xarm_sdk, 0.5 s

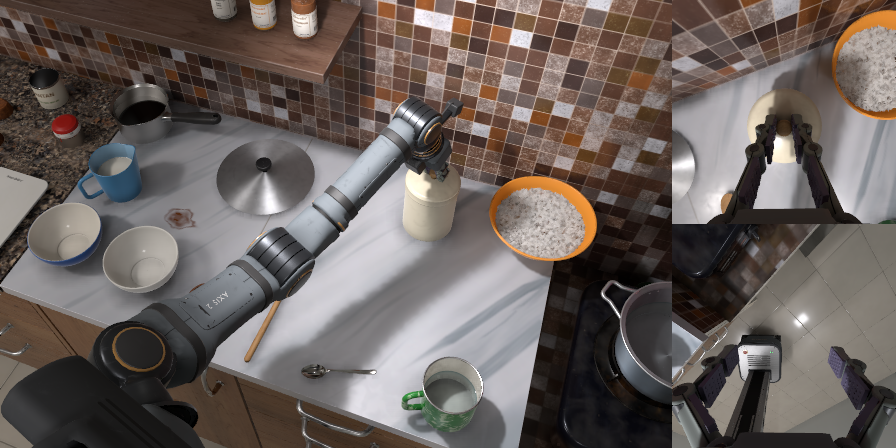R 642 -216 155, 0 0 -100, 0 -100 0, 106. L 690 516 173, 35 20 -91, 44 -90 -3, 19. Camera 191 -196 1179, 22 54 -81, 91 -41 -3
right.set_servo_cartesian([642.0, -216.0, 154.7, 179.9, 0.1, 0.0])
right.set_gripper_position(850)
left.set_servo_cartesian([689.5, 516.4, 173.3, -178.4, -23.9, 25.5])
left.set_gripper_position(153)

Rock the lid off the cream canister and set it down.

right.set_servo_cartesian([641.1, -215.6, 155.2, 179.9, 0.0, 0.0])
left.set_servo_cartesian([688.5, 518.8, 177.3, -180.5, -24.1, 26.4])
left.set_gripper_position(82)
